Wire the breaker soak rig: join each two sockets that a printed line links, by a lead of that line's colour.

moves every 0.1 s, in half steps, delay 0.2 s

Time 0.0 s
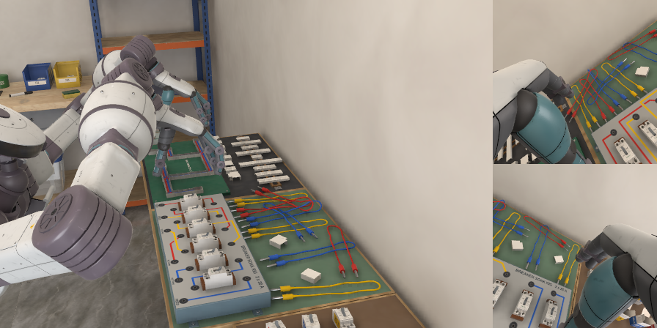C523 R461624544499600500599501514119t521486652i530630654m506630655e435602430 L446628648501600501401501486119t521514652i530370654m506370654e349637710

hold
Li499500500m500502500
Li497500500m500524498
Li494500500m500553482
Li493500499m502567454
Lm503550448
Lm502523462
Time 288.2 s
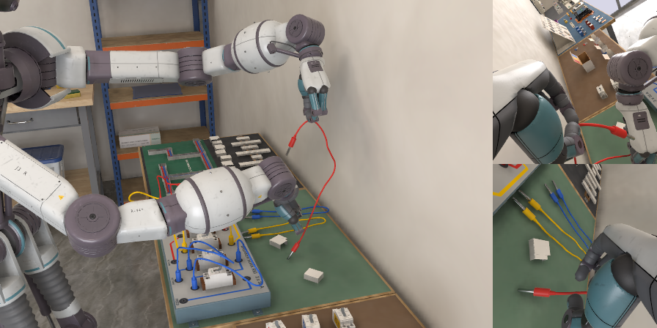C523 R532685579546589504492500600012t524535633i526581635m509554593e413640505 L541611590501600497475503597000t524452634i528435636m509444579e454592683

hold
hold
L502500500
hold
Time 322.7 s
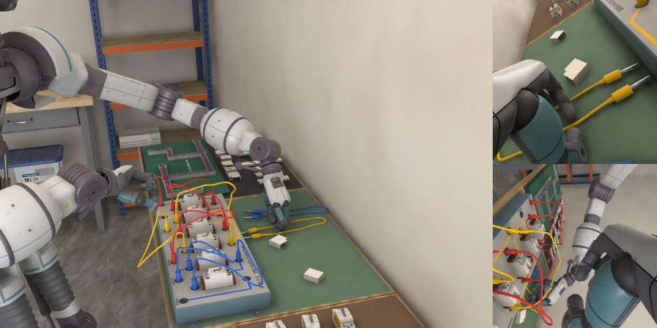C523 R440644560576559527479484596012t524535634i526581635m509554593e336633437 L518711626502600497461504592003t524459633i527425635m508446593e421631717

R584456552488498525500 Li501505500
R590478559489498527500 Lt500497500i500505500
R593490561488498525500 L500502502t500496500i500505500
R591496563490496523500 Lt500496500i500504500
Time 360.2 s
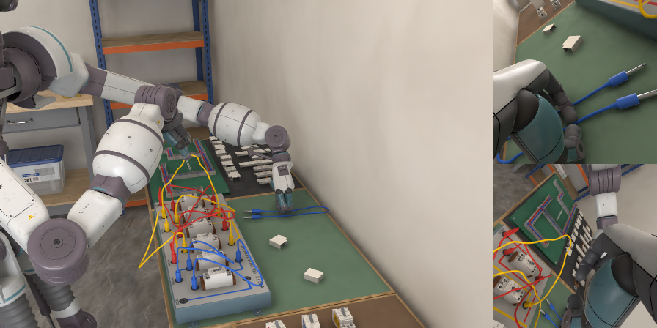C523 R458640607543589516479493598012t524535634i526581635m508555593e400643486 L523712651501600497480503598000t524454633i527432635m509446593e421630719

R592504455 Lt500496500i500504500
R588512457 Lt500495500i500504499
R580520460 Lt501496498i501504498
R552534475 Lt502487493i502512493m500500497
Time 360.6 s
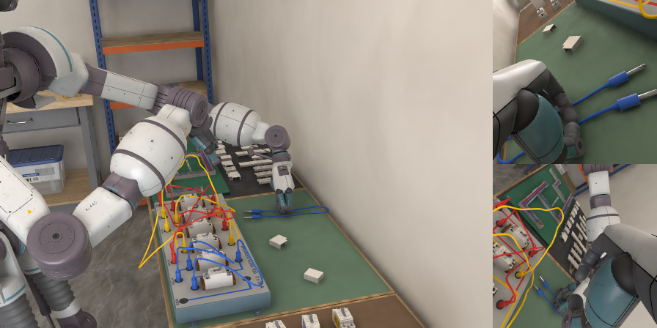C523 R479641597543589516479492597012t524535634i526581635m508555593e403639485 L523711651501600497480503598000t524452634i528434636m509446593e421630719

R521542490 Lt504479487i505520487m500501496
R504530500 Lt504477485i504522484
Lm500500496
Lm500500496
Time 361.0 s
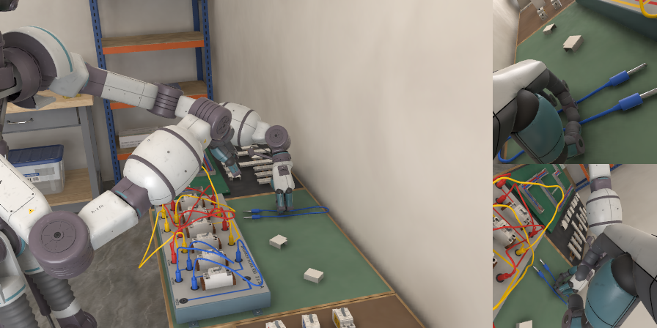C523 R488648592543589516479492598012t524535634i526581635m508555593e402641485 L523712651501600497480503598000t525451634i530435636m509446590e421630719

Lt504477485m500500496
L500500500m500500496
L500488500m500500496
L500472500m500500496
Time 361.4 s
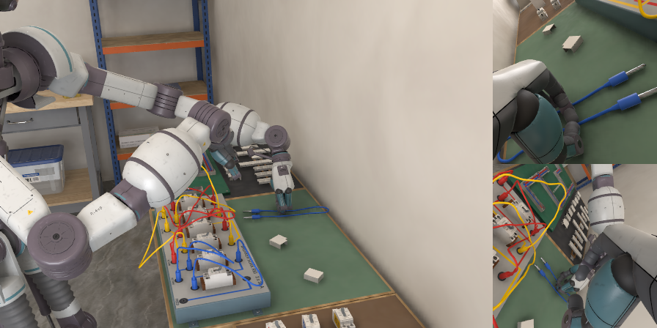C523 R488648592543589516480493598012t524535634i526581635m508555593e402641485 L523711651501600497480503598000t524451634i528435636m509446585e421630719

L500448498m500500496e500474516
L497432494m500499497e500466520
L495416486e498464522
L492408477m500498499e500464520
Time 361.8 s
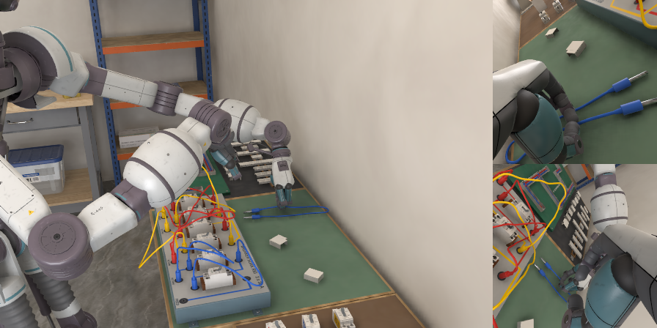C523 R488648592543589516480493598012t524535634i526581635m508555593e402641485 L523703651501600497480503598000t524451634i528435636m509446580e421625722

L491402471498498502500e500464518
L489400469498496502500e501464514
L489402467e503466512
L488402465500498500500e507468507
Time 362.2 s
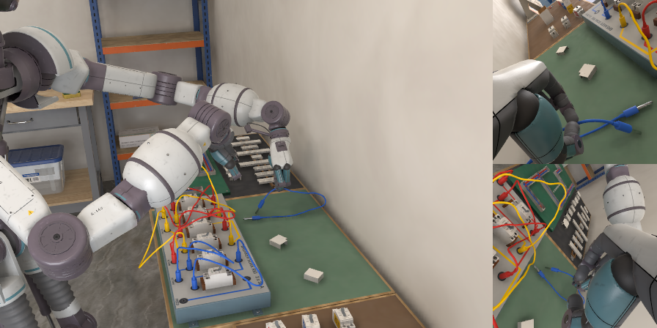C523 R488648592543589516480493598012t524535634i526581635m508555593e402641485 L521683646501600497479503598000t524451634i528435636m509444579e421617726

L486404465e507470505
L491400467498496500500e508468503
L489402467e512470501
L487408467500498502500e514472497
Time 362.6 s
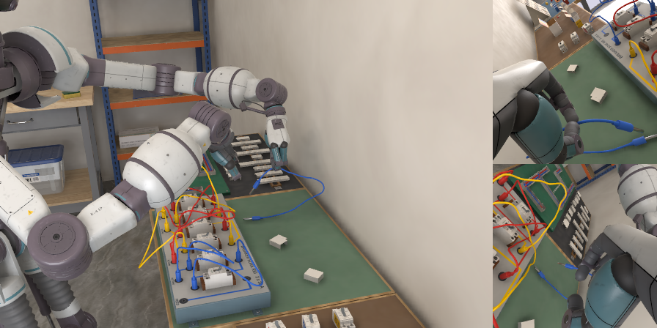C523 R488648592543589516480493598012t524535634i526581635m508555593e402641485 L519661638502600497477503597000t524451634i528435636m509444579e422609728

L491416471500498502500
R500496500500500500500 L493424475
L492444481
L494452484
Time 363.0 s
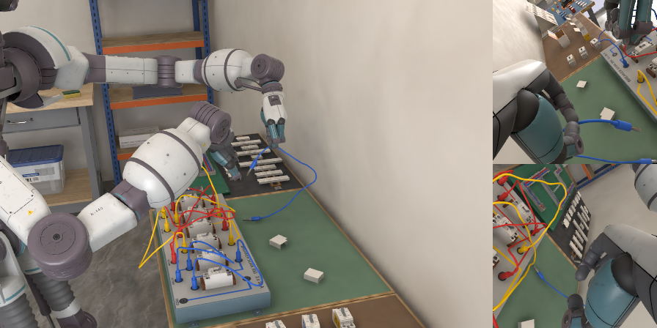C523 R488648592544589516480493598012t524535634i526581635m508555593e402641485 L516641632501600497475503597000t524451634i528435636m509444579e425604727

L496454484
R504502502 L496456484
R522518516 L498458484
R541534532 L504456483
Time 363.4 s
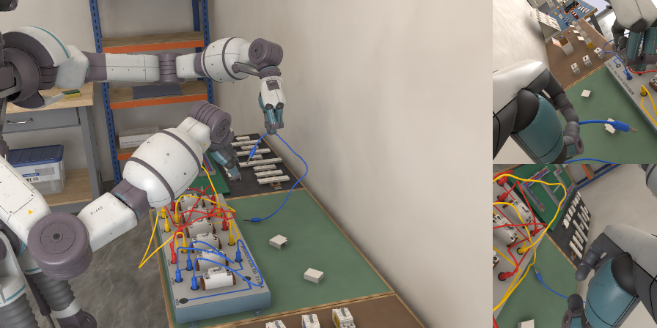C523 R488648592543589516480493598012t524535634i526581635m508555593e402641486 L515631628501600497475503597000t524451634i528435636m509444579e427602725

R557546545 L512460483e519482484
R563552550 L518462482
R566554554500500500500 L524466480
R567554552 L528470479
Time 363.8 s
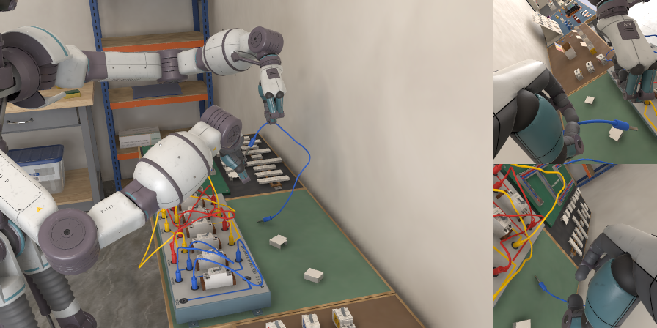C523 R498656599543589516480492598012t524535634i526581635m508555593e407642497 L516621624501600497475503597000t524451634i528435636m509444579e431598721

R565554550 L532476479
R561558548 L536480480
R553568543 L538484480
R542576534500500498500 L540482482
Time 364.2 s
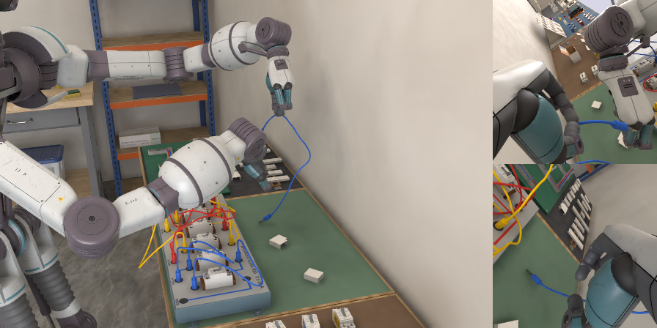C523 R513668610542589516480492598012t524535634i526581635m508555593e414642512 L523615620500600497475503597000t524451634i528435636m509444579e438596714

R524572518 L536484482
R509558505 L527488485
R500532498 L513492491
hold
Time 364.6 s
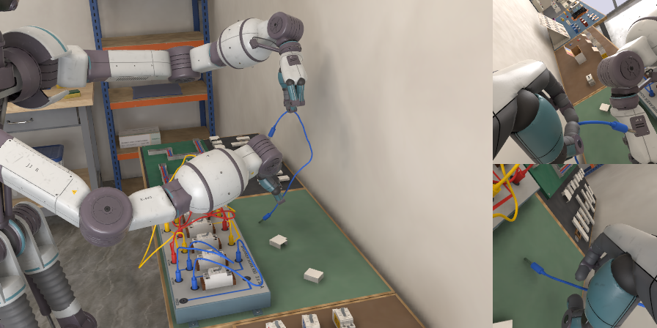C523 R520683616542589516479492598012t524535634i526581635m508555593e414645522 L531612616500600496475503597000t524451634i528435636m509444579e443595706

L500500500500498498500
L500502502
hold
hold
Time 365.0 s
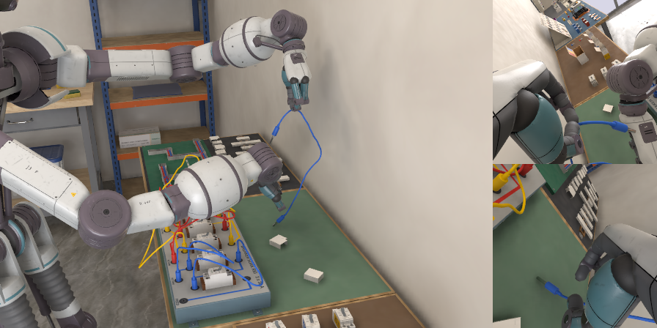C523 R520685616543589516480492598012t524535634i526581635m508555593e414646522 L532611615501600497474504597000t524451634i528435636m509444579e443595706

hold
hold
R500500498
hold
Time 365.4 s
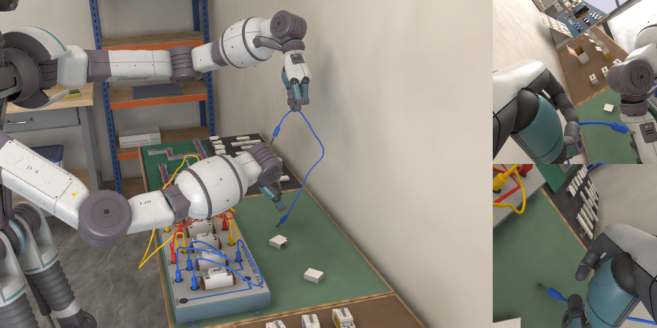C523 R520686616543589516480492598012t524535634i526581635m508555593e414646522 L532611615501600497474504597000t524451634i528435636m509444579e443595706

hold
hold
hold
hold
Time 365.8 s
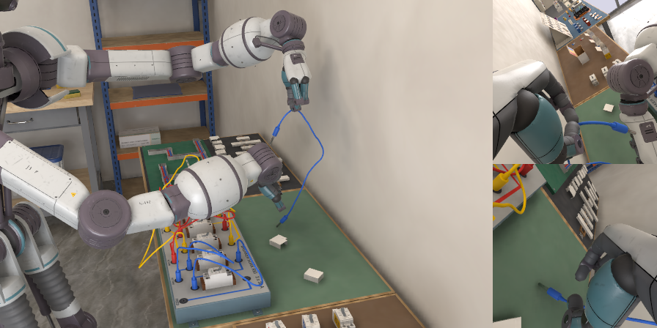C523 R520686616543589516480492598012t524535634i526581635m508555593e414646522 L532611615501600497474504597000t524451634i528435636m509444579e443595706

hold
hold
hold
hold
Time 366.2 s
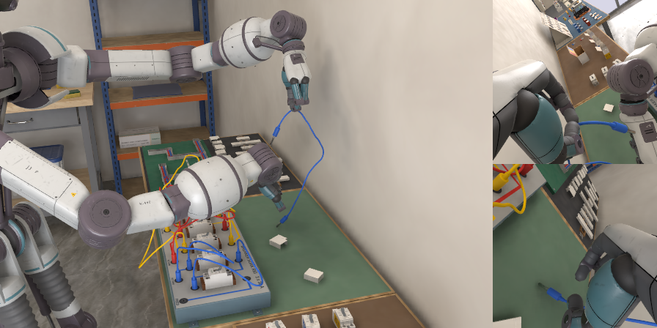C523 R520686616543589516480492598012t524535634i526581635m508555593e414646522 L532611615501600497474504597000t524451634i528435636m509444579e443595706

R503520506508506503500
R505538512519512504500
R505550514525516506500
R507548513529518505500
